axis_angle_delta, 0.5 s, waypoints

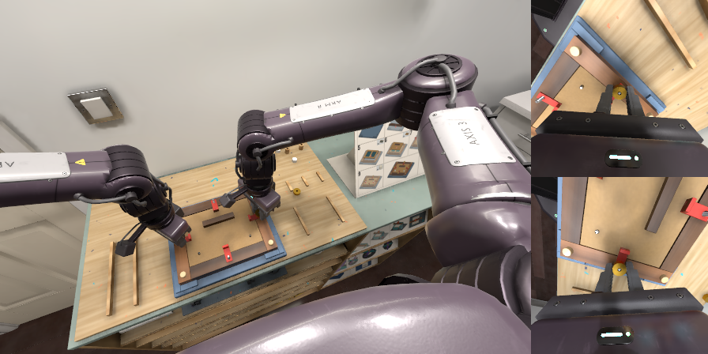R 430 -121 73, 0 0 -100, 92 39 0, 22. L 428 109 71, 0 0 -100, 76 64 0, 22. Base. Camera 127 -27 631, 58 -22 -78, -35 -94 0

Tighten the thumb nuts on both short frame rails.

right position: 0.0 0.0 -0.1; rotation: 0.00 0.00 -1.00 64.0; gripper: 0.0
left position: 0.0 0.0 0.0; rotation: 0.00 0.00 -1.00 59.2; gripper: 0.0
base: 0.0 0.0 0.0
